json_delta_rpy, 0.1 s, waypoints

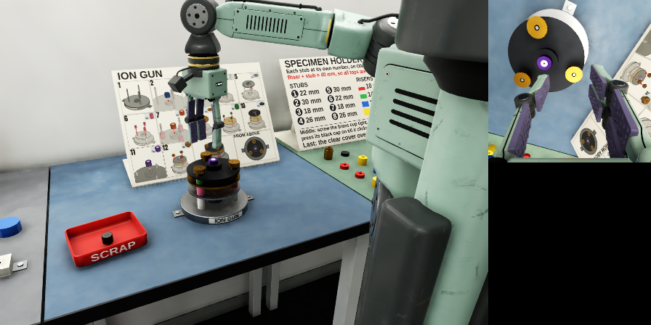R 705 125 155, 0 0 -100, 88 48 0, 50. Base. Camera -15 299 418, 86 -31 -40, -34 -94 1

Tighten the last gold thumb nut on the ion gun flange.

{"arm": {"position": {"x": -39.9, "y": -4.0, "z": 23.5}, "rotation": {"roll": 0.2, "pitch": 0.1, "yaw": 0.8}, "grip": 0.50}, "base": {"forward": 0.4, "left": 0.5, "turn_left": 0.0}}
